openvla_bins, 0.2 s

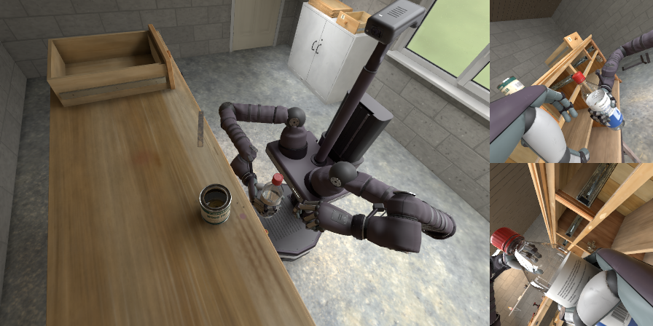R 132 145 862, 90 32 -29, -43 69 -59, 24, tips 16 23 138, 21 66 139, 4 58 138, -13 63 135, -28 79 120. L 197 182 719, -42 41 81, 76 65 6, 54, tips 16 -7 140, 24 -77 141, 6 -77 140, -9 -32 70, -22 -32 62. Camera 973, 10 -61 -79

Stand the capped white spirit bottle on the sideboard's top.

125 107 98 126 136 140 19 128 128 128 128 128 128 128 128 128 128 128 128 128 128 128 142 145 111 139 109 122 121 128 128 128 128 128 128 128 128 128 128 128 128 128 128 128
